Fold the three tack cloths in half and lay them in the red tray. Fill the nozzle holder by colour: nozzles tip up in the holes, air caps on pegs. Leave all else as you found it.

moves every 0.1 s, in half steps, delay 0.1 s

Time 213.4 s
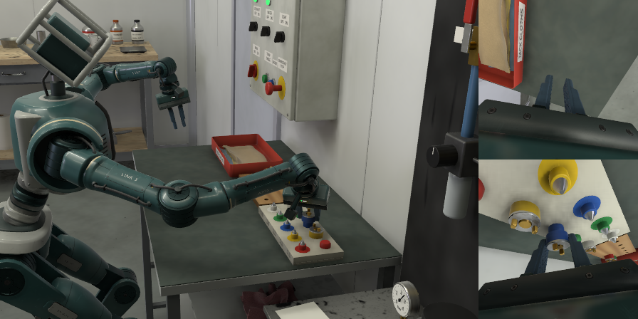C520 R549656580518582554405500532036e468624526 L449636715520598505405521476020e372598744

R500508500
R500510500
R500510500
R500510500
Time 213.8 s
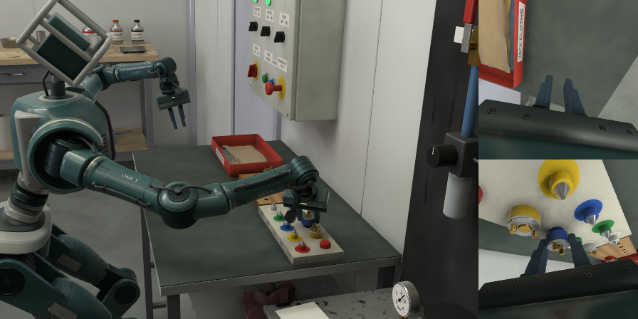C520 R549658580518582554405500532036e468625526 L449636715520598505405521476020e372598744

R501510498
R500508500
R500506500
hold
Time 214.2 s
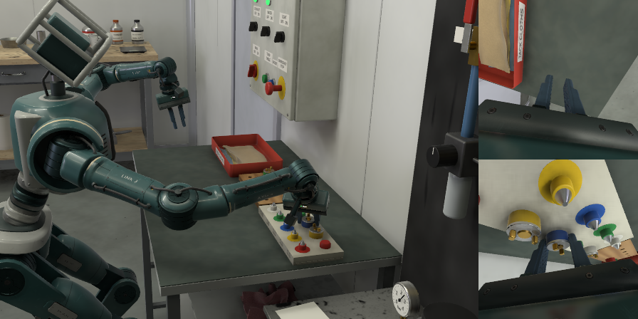C520 R549660580518582554405500532036e468626526 L449636715520598505405521476020e372598744

hold
hold
R500500500500500500510
hold
hold
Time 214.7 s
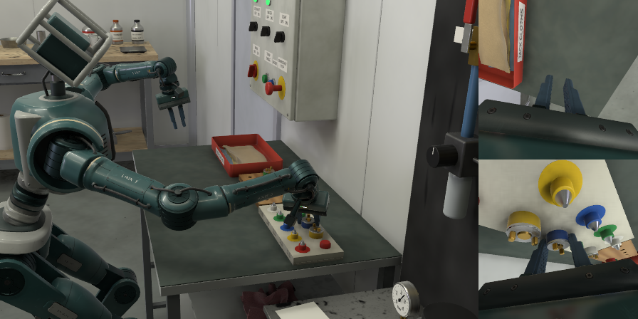C520 R549660580518582554405500532041e468626526 L449636715520598505405521476020e372598744

hold
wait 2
R499494498
R499488496
R499480496
